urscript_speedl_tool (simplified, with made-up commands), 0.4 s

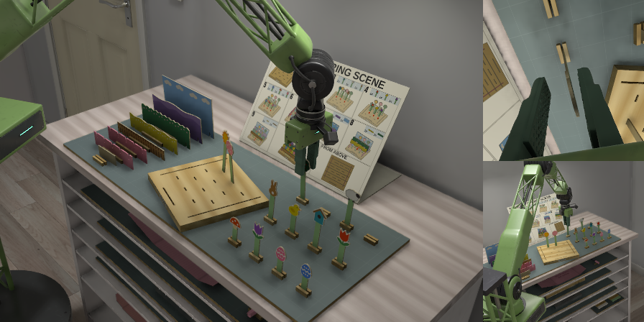R 156 706 1082, 0 100 0, -72 0 -69, 30. Base. Camera 806, 1 53 85, 100 -1 0

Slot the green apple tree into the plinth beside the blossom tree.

speedl(in_tool([0.000, 0.000, 0.000, 0.00, 0.00, 0.00]), a=5)
rq_move(255)
set_base([0.000, 0.000, 0.000])
